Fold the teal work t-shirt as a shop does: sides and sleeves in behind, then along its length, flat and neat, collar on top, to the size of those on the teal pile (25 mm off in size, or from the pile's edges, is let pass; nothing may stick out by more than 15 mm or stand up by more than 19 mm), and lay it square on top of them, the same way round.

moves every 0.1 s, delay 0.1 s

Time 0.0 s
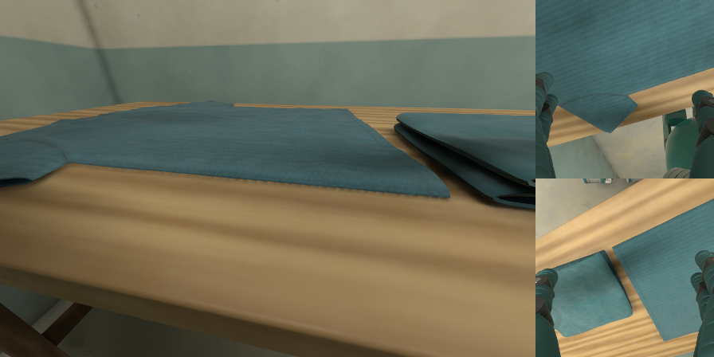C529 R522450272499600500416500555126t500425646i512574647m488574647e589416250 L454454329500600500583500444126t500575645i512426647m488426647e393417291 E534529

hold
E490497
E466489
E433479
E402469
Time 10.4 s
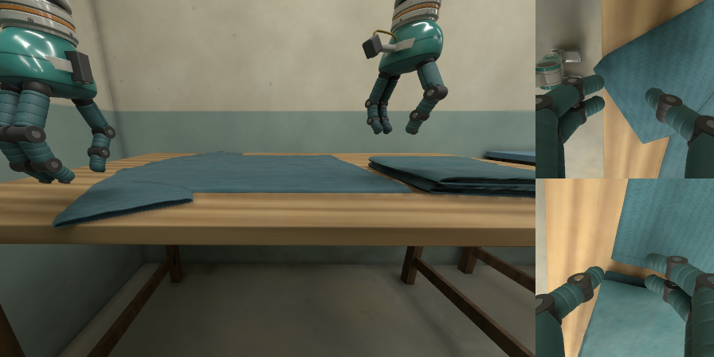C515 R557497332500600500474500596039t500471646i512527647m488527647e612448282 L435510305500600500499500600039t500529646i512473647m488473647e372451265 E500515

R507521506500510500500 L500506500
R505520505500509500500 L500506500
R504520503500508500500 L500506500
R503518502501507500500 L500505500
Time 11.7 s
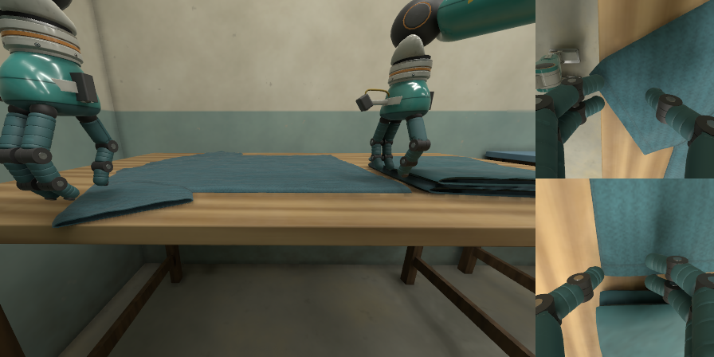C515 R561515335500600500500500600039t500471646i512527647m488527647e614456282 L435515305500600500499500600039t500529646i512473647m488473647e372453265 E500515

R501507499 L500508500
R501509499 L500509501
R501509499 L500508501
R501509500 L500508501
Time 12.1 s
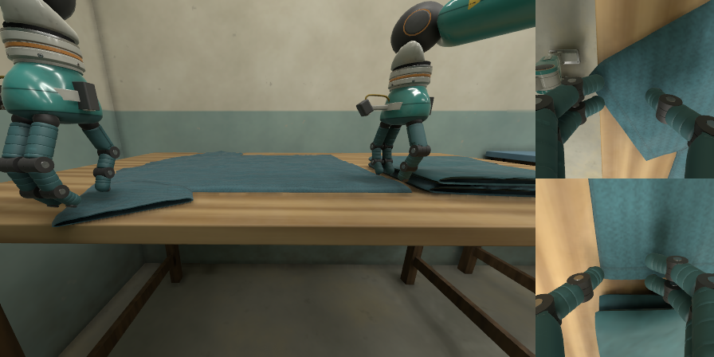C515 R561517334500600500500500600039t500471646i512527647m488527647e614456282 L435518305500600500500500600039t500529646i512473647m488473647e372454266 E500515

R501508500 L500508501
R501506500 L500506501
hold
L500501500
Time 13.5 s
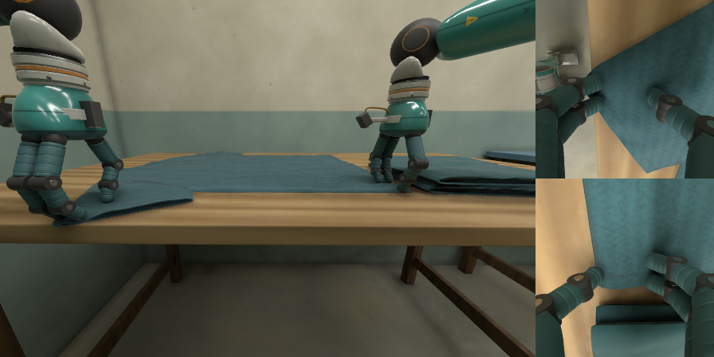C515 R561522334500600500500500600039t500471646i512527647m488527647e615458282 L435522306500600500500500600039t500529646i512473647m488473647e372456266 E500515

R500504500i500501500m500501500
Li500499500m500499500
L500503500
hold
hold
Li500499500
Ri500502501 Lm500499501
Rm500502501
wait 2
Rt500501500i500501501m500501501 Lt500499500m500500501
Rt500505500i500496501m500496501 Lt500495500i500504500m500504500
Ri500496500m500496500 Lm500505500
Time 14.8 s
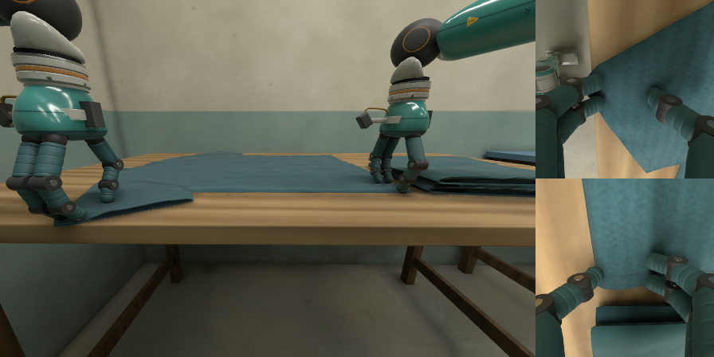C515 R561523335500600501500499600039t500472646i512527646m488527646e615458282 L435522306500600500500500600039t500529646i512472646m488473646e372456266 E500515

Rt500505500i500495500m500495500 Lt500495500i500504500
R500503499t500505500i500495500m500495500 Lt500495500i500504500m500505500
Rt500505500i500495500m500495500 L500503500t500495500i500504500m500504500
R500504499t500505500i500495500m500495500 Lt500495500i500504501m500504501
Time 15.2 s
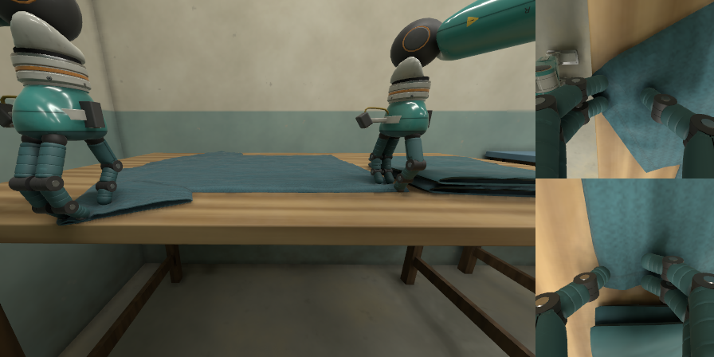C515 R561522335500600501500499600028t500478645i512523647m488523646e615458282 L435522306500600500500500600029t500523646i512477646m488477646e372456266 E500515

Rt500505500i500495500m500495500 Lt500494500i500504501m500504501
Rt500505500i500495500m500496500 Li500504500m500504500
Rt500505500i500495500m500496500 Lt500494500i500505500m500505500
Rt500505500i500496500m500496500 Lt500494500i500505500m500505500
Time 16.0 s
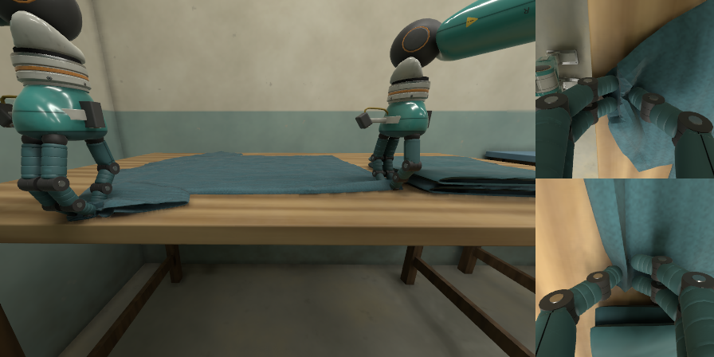C515 R561523335500600501500499600007t500490646i512514646m488514646e615458282 L435522306500600500500500600008t500512645i512487646m488486646e373456267 E500515

R501505499t500505500i500495500m500495500 Lt500495500i500504500m500504500
Rt500506500i500495500m500495500 Lt500495500i500504500
R501504499t500506499i500495500m500495500 Lt500495500i500504501m500504501
R501504498499500500500t500502499i500499500m500494500 L499504500t500494500i500504501
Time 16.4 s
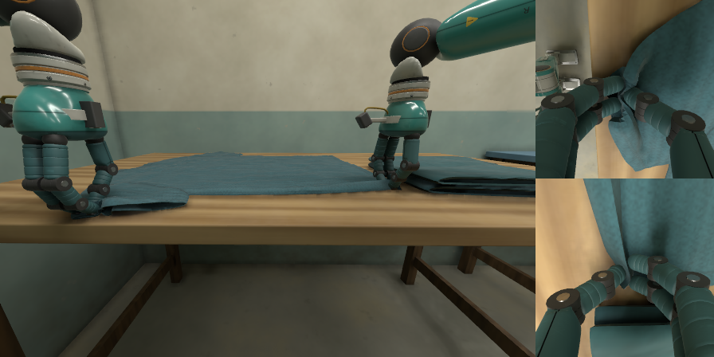C515 R561522335500600501500499600001t500493647i512511647m488511647e615458282 L435522306500600500500500600000t500508646i512491646m488489646e372456267 E500515

Rt500505498i500497499m500497499 Li500505500m500504500
Rt500515493i500489496m500490496 L499504500t500499499i500502499m500505500
Rt500523487i500482492m500484492 L499504500m500506500
Rt500528483i500478490m500479490 L500503500m500506499
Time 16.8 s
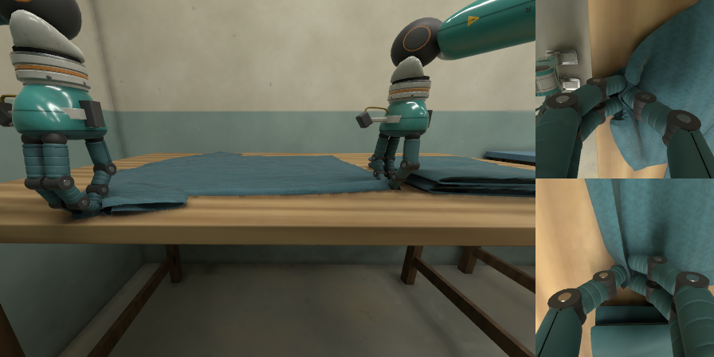C515 R561522335500600501499499600000t500494647i512511647m488510647e615458282 L435522306500600500500500600000t500506647i512493648m488492647e372456266 E500515

Ri500479490m500480490 Lt500492497i500505498m500504498
Rt500526484 Lt500482492i500512495m500511495
Lt500474485i500518491m500517490
L499503500t500473483i500520489m500520489
Li500520490
L500503500m500519490
hold
Lt500475484
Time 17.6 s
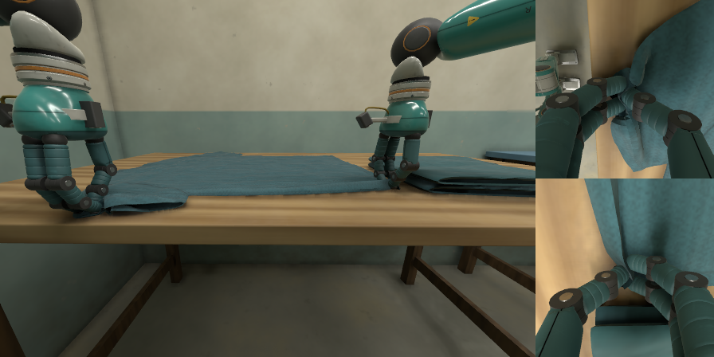C515 R561522335500600501499499600000t500496646i512510647m488509646e615458282 L435522306500600500500500600000t500505646i512494646m488494646e372456267 E500515

L499504500
hold
L500503500
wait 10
R500501499 L499501499499500501500
R500498498498500499500 L500497498499499501500
R500494498 L500493498
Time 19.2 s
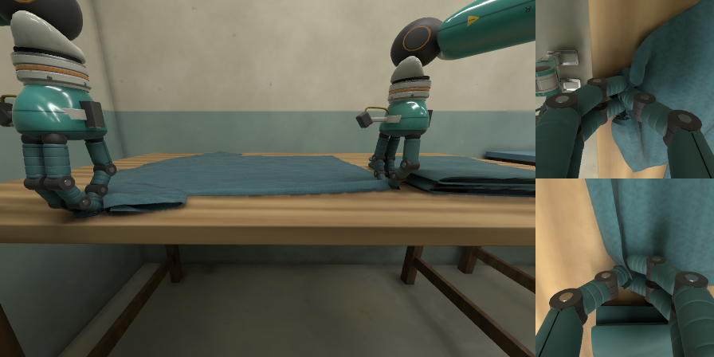C515 R561522334500600500499500600000t500496646i512510647m488509646e615458282 L435522305500600500500500600000t500505646i512494646m488494646e373456267 E500515

R501490498 L500490498
R501489497t500525484 L500489498
R500489498 L500490498
R500491498 L500491498
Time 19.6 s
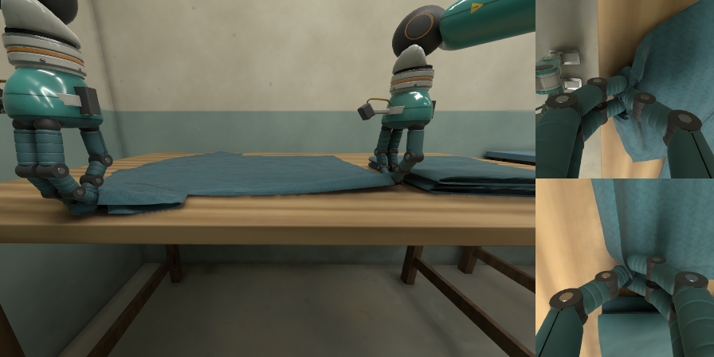C515 R561518333500600499499501600000t500496646i512510647m488509646e615457282 L435518305499600500499500600000t500505646i512494646m488494646e372454266 E500515

R500493498 L500493498
R500496499 L500496499
hold
hold
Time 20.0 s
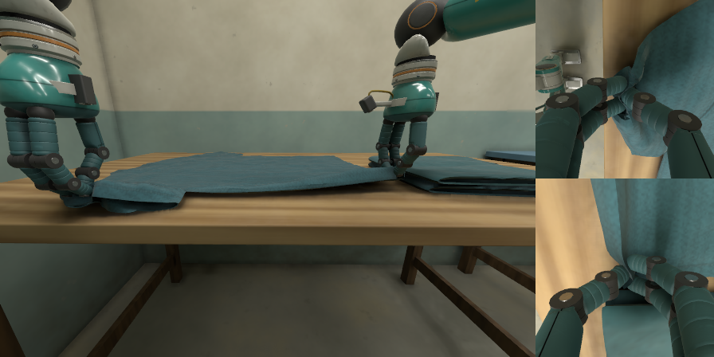C515 R561516333500600499499501600000t500496646i512510647m488509646e615456281 L435515304499600500499500600000t500505646i512494646m488494646e372453265 E500515

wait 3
R500500497 L500500497499500500500
R500500494500500501500 L500499494498501499500
R500500492 L500499492498501499500
R500500491 L500500492498500500500
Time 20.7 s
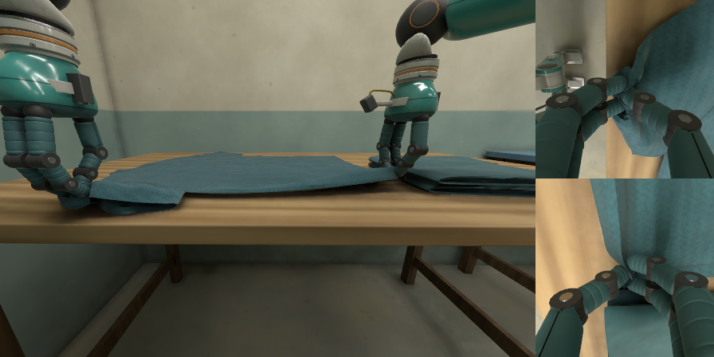C515 R561516331500600499499501600000t500496646i512510647m488509646e616455280 L435515303500600498500502600000t500505646i512494646m488494646e372453265 E500515

R501500491 L499500491497500500500
R501500490499500500500 L499499490496500500500
R500499489 L500499489496500500500
R500499488499500500500 L500499489496500500500
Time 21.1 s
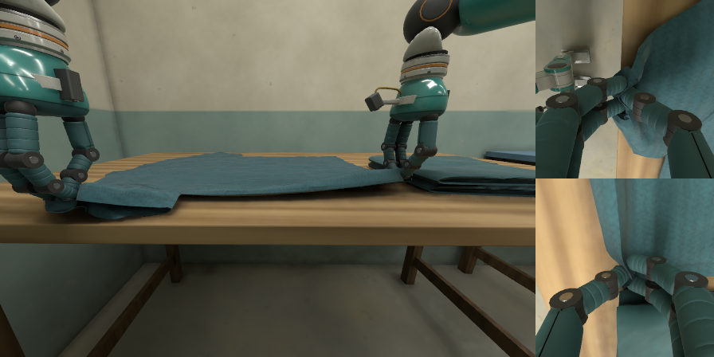C515 R561515327500600499499501600000t500496646i512510647m488509646e618455278 L435515299500600494500506600000t500505646i512494646m488494646e371453264 E500515

R500500487 L500500488496500500500
R500500487499500500500 L500500487496500500500
R500499487498500500500 L500499487496500500500
R500499486 L500499487495500500500
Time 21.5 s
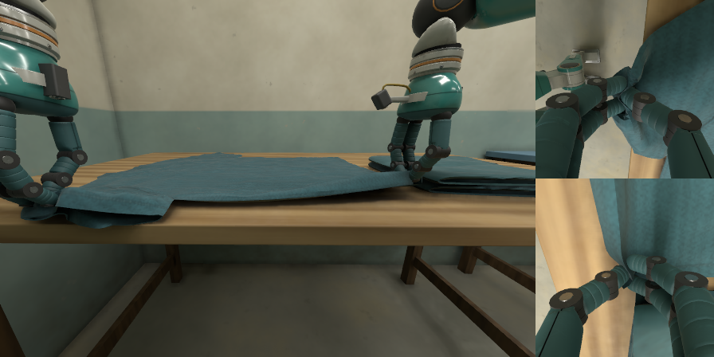C515 R561515322500600498499502600000t500496646i512510647m488509646e620455276 L435515293500599488500512599000t500505646i512494646m488494646e371453263 E500515

R500500486499500500500 L500499486495500500500
R500500486499500500500 L500499486495500500500
R500499486 L500499486495499500500
R500499486499500500500 L500500486495500500500
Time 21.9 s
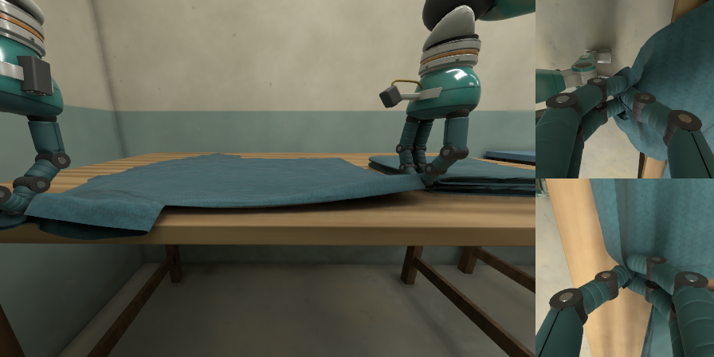C515 R561515316500600496499504600000t500496646i512510647m488509646e622454273 L435514287500598481500519598000t500505646i512494646m488494646e370452262 E500515

R500500486498500500500 L500499486495500500500
R500500486e503494494 L500499487496500500500
R500500486499500500500 L500499487496500500500
R500499487499500500500 L500499487496500500500
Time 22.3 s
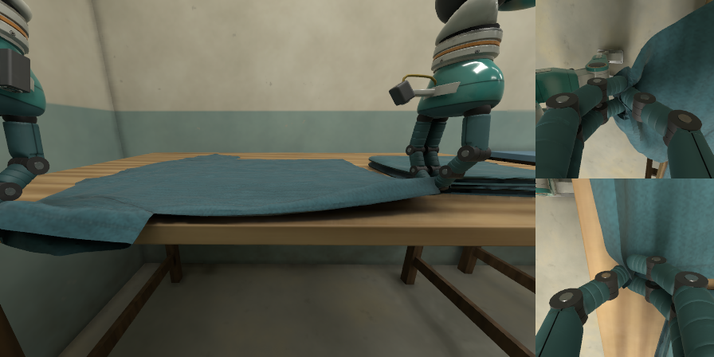C515 R561515309500600494499506600000t500496646i512510647m488509646e623452271 L435514281500597475500525597000t500505646i512494646m488494646e370452260 E500515

R500500487 L500499487496500500500
R500500488499500500500 L500499488496500500500
R500500489 L500500489496500500500
R500500489499500500500 L500500490496500500500
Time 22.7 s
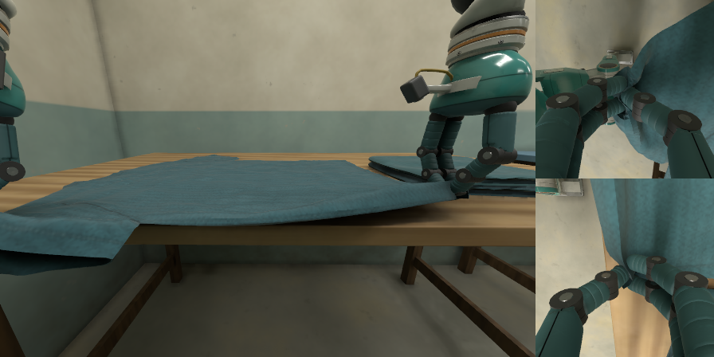C515 R562515304500600493499507600000t500496646i512510647m488509646e625452268 L435514275500595469500531595000t500505646i512494646m488494646e369452259 E500515

R500499490 L499500491497500500500
R500499492499500500500 L499499492497500500500
R500500493 L500499492497500500500
R500500494 L500500494498500500500
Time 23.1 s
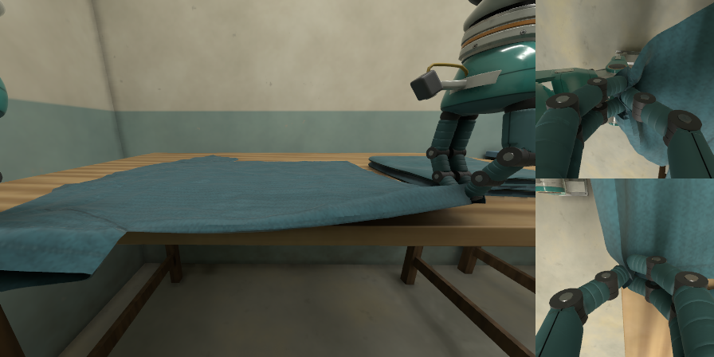C515 R562515299500600492499508600000t500496646i512510647m488509646e626451266 L435513271500593464500536593000t500505646i512494646m488494646e369452258 E500515

R500500496 L500500496
hold
hold
hold
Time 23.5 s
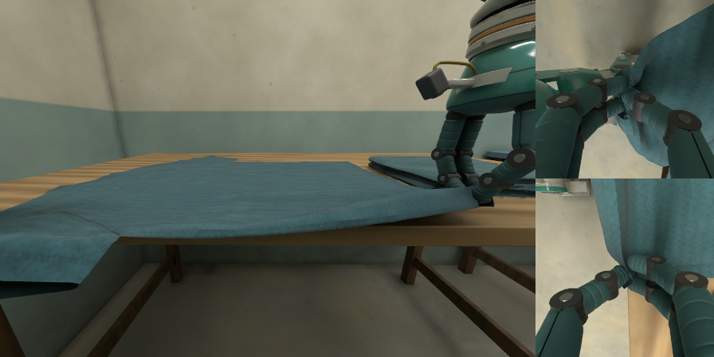C515 R562515298500600492499508600000t500496646i512510647m488509646e626451265 L435513269500593463500537593000t500505646i512494646m488494646e369452258 E500515

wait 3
L500499500
R500499502499500500500 L500495501
R501497503498500500500 L501491503502500500500
R501497504498501500500 L500489505503500500500
R500497504498501500500 L500487505503500500500
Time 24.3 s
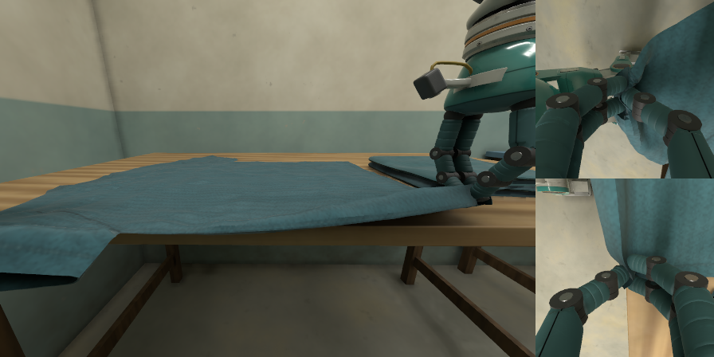C515 R562514298500600490499510600000t500496646i512510647m488509646e626451266 L435511270500593464500536593000t500505646i512494646m488494646e369451258 E500515

R500497505498500500500 L500486507503500500500e501491498
R500497505 L500485508503500500500
R500497505498500500500 L500484510503499500500
R500496505498500500500 L500484512503500500500
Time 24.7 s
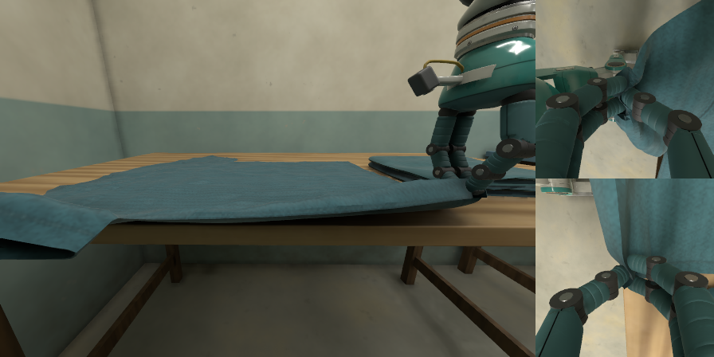C515 R562513300500599488499512599000t500496646i512510647m488509646e625451268 L435505273500595468500532595000t500505646i512494646m488494646e369448257 E500515

R500496506498500500500 L500484514503500500500
R500496507498500500500 L500484515504500500500
R500497507497500500500 L500484518504500500500
R500497507497500500500 L500484520504500500500
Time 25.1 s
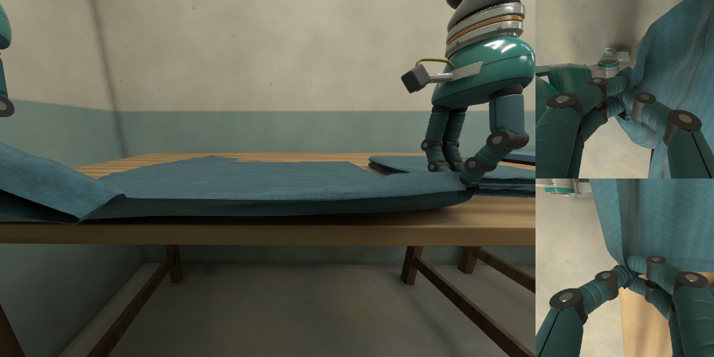C515 R562511303500599484499516599000t500496646i512510647m488509646e624451270 L435498279501596473499527596000t500505646i512494646m488494646e370447258 E500515

R500497507498500500500 L500485522503500500500
R500497507498500500500 L500486524503500500500
R500497508497500500500 L500487527503500501500
R500498508497500500500 L500489529503500501500
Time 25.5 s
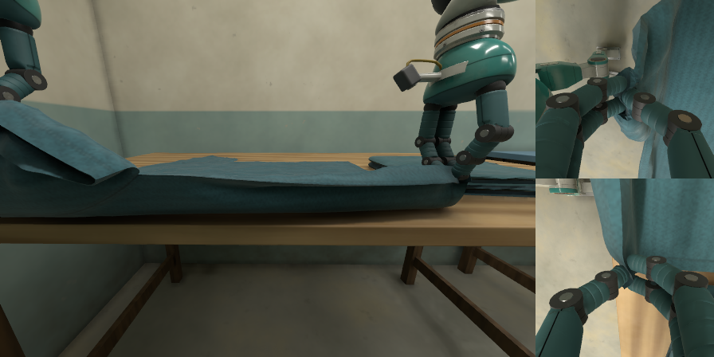C515 R562510306500598480499520598000t500496646i512510647m488509646e622452273 L435491289501598478499522598000t500505646i512494646m488494646e372446262 E500515

R500499508497500500500 L500492530503500500500
R500499508497500500500 L500493531
R500499508497500500500 L500495532
R500500508 L500498532501500501500e512500516
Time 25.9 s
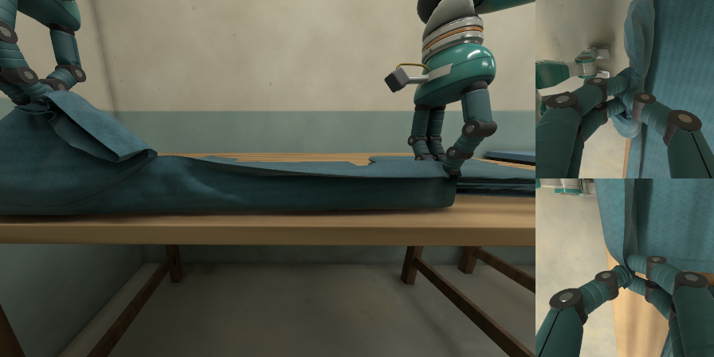C515 R562509309499597476499524597000t500496646i512510647m488509646e620453276 L435487302501598481499519598000t500505646i512494646m488494646e377447269 E500515

R500501508498500500500 L500501533
R500501508497500500500 L500503533
R500502508497500499500 L499506532499500500500e514499515
R501503508497500499500 L499508532e516495515
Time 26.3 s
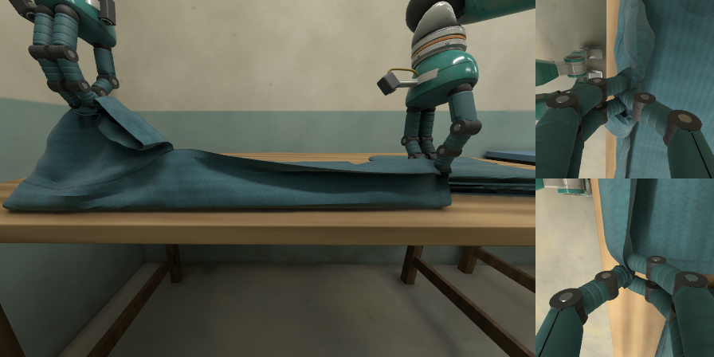C515 R561509313499596472499528596000t500496646i512510647m488509646e617454279 L435487316500598482499518598000t500505646i512494646m488494646e383448277 E500515

R500503508497500500500 L500509531499500500500
R500504508497500500500 L500512529498500501500e517501515
R500505508498500500500e494500506 L499515527498500501500e518499515
R500504508498500500500 L499514526498500500500
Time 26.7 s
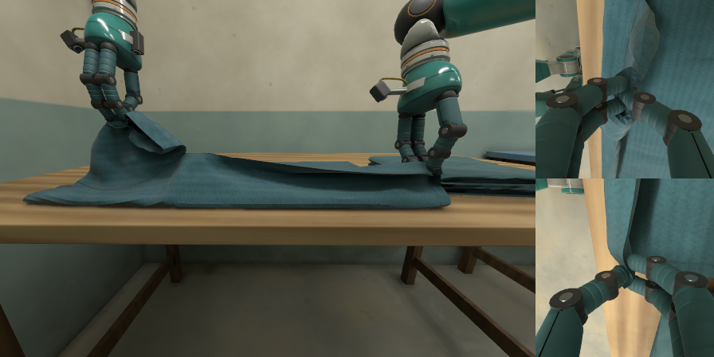C515 R562510316500595467499533595000t500496646i512510647m488509646e614455282 L435492330500598478499522598000t500505646i512494646m488494646e390447284 E500515

R500504507498500500500 L500515523498500500500
R500506507497500500500 L500518521497500500500
R500505507497500500500 L500517519497500500500
R500505506498500500500 L499518517497500501500
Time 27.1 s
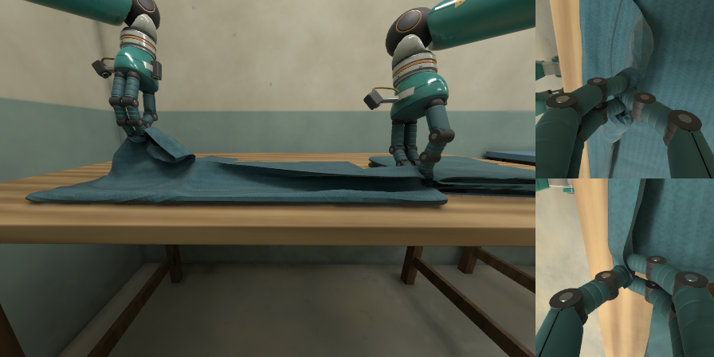C515 R562512319500593465499535593000t500496646i512510647m488509646e612456285 L435498339501597474499526597000t500505646i512494646m488494646e398450291 E500515

R500505506498500500500 L499517515497500501500
R500505506498500500500 L500517513497500500500
R500504505498500500500 L500516511497500500500
R500504505 L500516509497500500500
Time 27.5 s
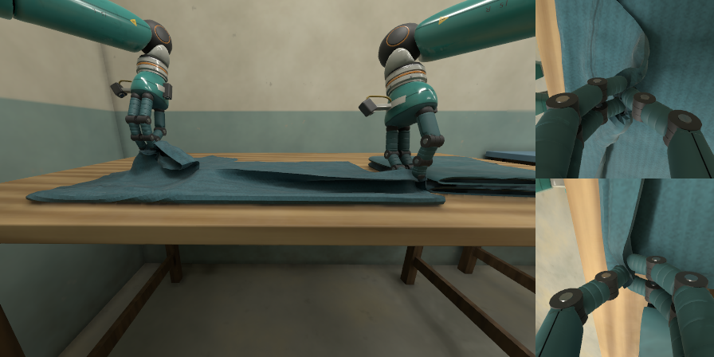C515 R561515322500592461499539592000t500496646i512510647m488509646e609458287 L435506347501595468499532595000t500505646i512494646m488494646e406455296 E500515

R500504505499500500500 L500515508498500500500
R500504504498500500500 L500514507498500501500
R501503504 L500512505498500501500
R500503503499500500500 L500511503498500500500
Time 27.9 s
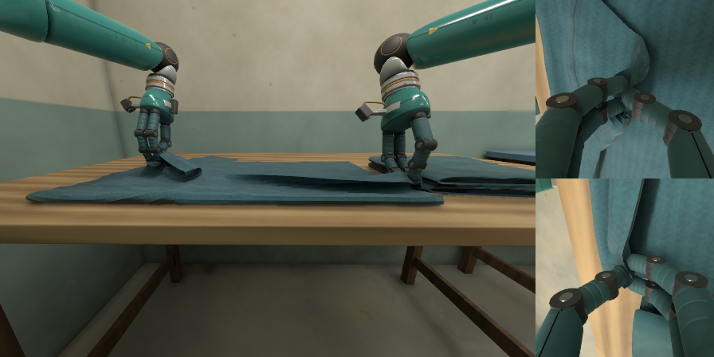C515 R561516324500591458499542591000t500496646i512510647m488509646e607460289 L435513350500593464499536593000t500505646i512494646m488494646e413459300 E500515

R500502502 L499507502
L500502501
hold
hold
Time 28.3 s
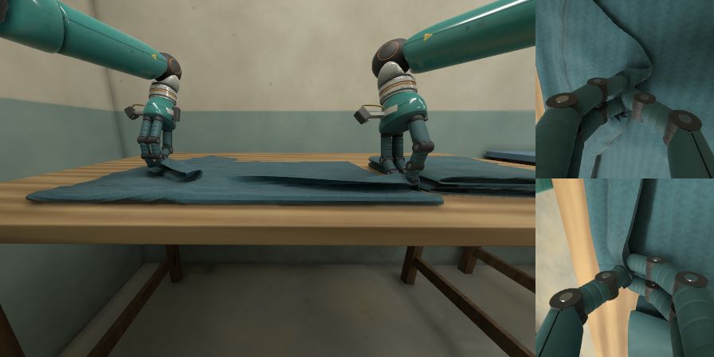C515 R562517325500590457499543590000t500496646i512510647m488509646e606460290 L435516351501593462499538593000t500505646i512494646m488494646e416461301 E500515

hold
hold
L500500501
hold
L500500501
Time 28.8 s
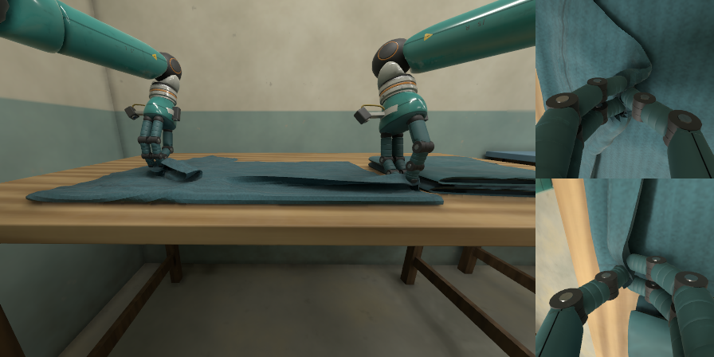C515 R562517325500590457499543590000t500496646i512510647m488509646e606460290 L435516351501593463499537593000t500505646i512494646m488494646e416461301 E500515

hold
hold
hold
R500500502 L500500502
R500500504500500499500 L500500504501501500500
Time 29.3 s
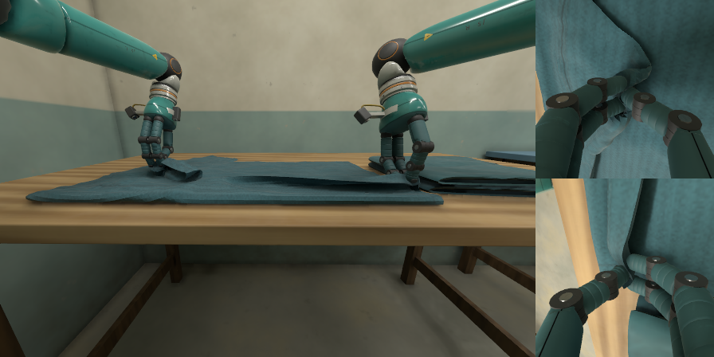C515 R562517325500591457499543591000t500496646i512510647m488509646e606460290 L435516352500593463499537593000t500505646i512494646m488494646e416461301 E500515

R500500505 L500500505502501500500
R499500505 L500501506503500500500
R499500506 L500501506503500500500
R500500506 L500501506503500500500
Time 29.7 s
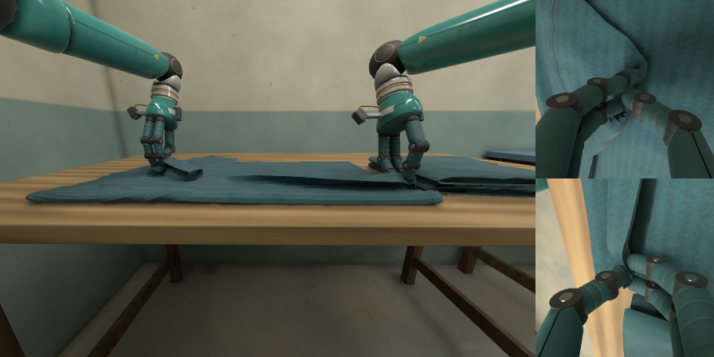C515 R561517327500591457500543591000t500496646i512510647m488509646e605460291 L435516354500594466500534594000t500505646i512494646m488494646e417461302 E500515

R500500505 L499501506
R500500504 L499500505502500500500
hold
R500500501
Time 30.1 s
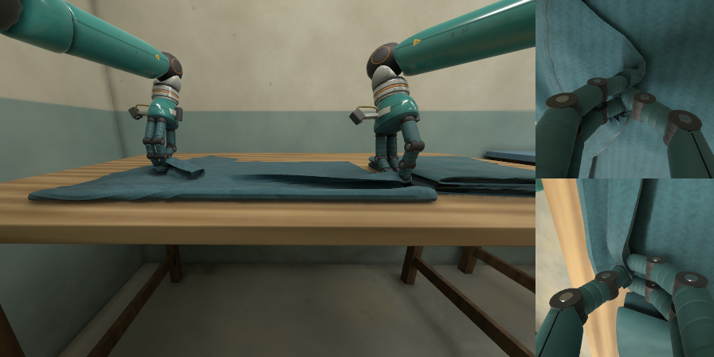C515 R561517329500590457500543590000t500496646i512510647m488509646e603461292 L435516356500595469500531595000t500505646i512494646m488494646e418461302 E500515

hold
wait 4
L500501499
hold
hold
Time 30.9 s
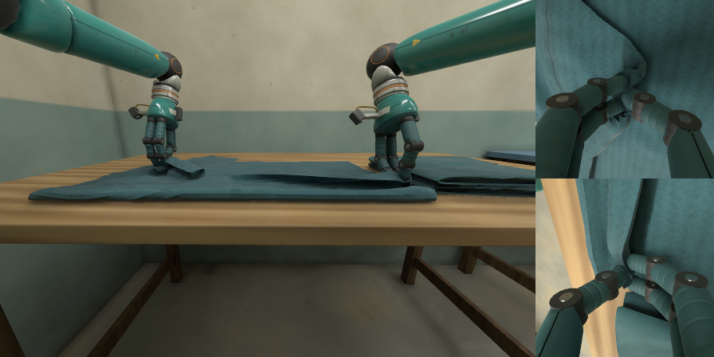C515 R561517330500591458500542591000t500496646i512510647m488509646e603461292 L435517356500595469500531595000t500505646i512494646m488494646e418461302 E500515

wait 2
Rt500521487i500483492m500484492 Lt500479487i500516492m500515492
Rt500503495i500497496m500498497 Lt500496495i500501497m500501497
Rt500483499i500512499m500513500 Lt500516499i500484500m500484500
Rt500479500i500518500m500519501 Lt500522500i500480501m500479501
Rt500474501i500520501m500520501 Lt500525501i500478501m500478501
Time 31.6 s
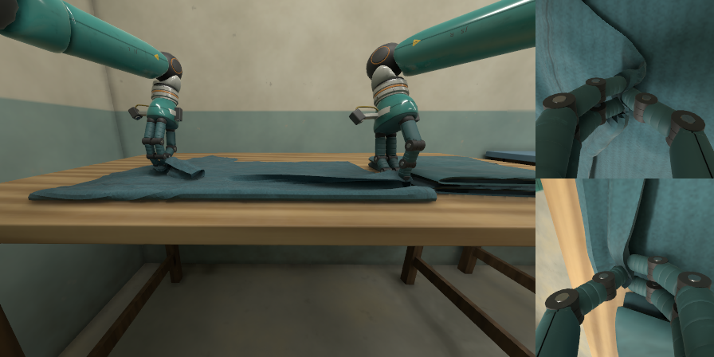C515 R561517329500591458500542591001t500493644i512511645m488511645e603461292 L435517356500595469500531595000t500507644i512492645m488492645e418461302 E500515

Rt500486501i500511501m500511501 Lt500514501i500488501m500488501
Rt500494500i500504500m500504500 Lt500505500i500495500m500495500
L500499500
R500497501501500501500t500501500i500499500m500499500 L500497500501500501500
